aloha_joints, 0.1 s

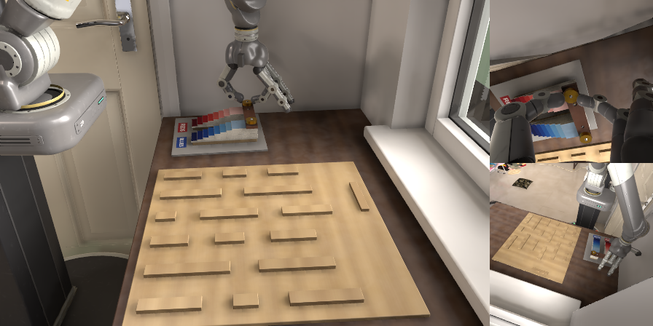R joints 3 39 45 108 -50 55 58, 500 286 70, 0 3 -100, 98 -22 -1, 19, tips 0 -23 158, 30 113 167, 0 20 160, -30 115 164. Torso joints 653. Camera 549 -877 548, -5 86 -50, 100 4 -2
[0.056, 0.678, 0.788, 1.885, -0.866, 0.961, 1.010, 0.13, 0.000, -0.023, 0.158, 0.030, 0.113, 0.167, 0.000, 0.020, 0.160, -0.030, 0.115, 0.164, 0.653]

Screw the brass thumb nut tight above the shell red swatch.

[0.012, 0.651, 0.730, 1.887, -0.812, 0.941, 1.384, 0.03, 0.000, -0.018, 0.155, 0.030, 0.107, 0.171, 0.000, 0.010, 0.155, -0.030, 0.107, 0.169, 0.653]
